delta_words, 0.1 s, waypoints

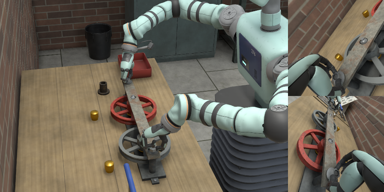R -63 870 1487, 0 100 1, -36 1 -93, 7, tips 16 26 90, 15 53 92, 6 37 57. L 31 870 1053, 1 100 0, 100 -1 -4, 6, tips 14 -26 90, 15 -54 91, 6 -36 58. Base. Camera 970, 0 53 85, 100 0 0

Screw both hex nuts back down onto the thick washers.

R right 3 down 1 cw 35 close 7t500512493i503485492m500500498 L right 1 down 1 near 1 cw 35 close 6t503484490i504519489m500500497 B500500500
